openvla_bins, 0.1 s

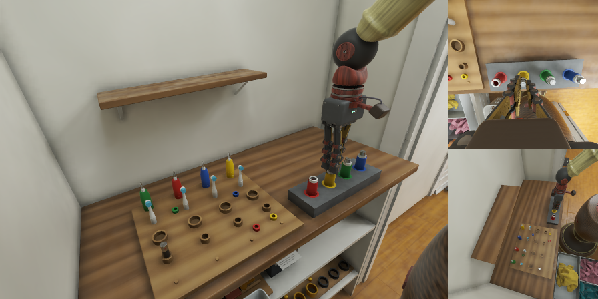R 292 37 580, 8 88 47, 87 -29 40, 12. Base. Camera 432, -7 -88 -47

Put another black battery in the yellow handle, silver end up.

128 128 128 128 128 128 60 128 128 128
